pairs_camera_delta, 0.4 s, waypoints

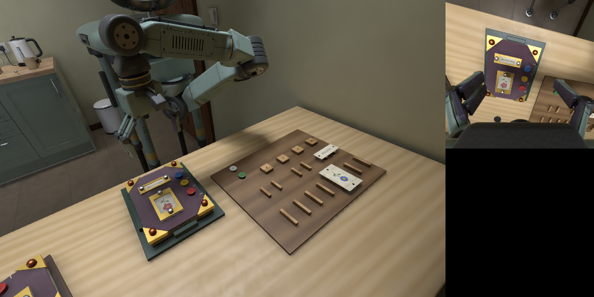R -168 -16 565, 9 81 59, 70 -47 54, 120. Base. Camera 1324, -10 -81 -58

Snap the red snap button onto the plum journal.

done
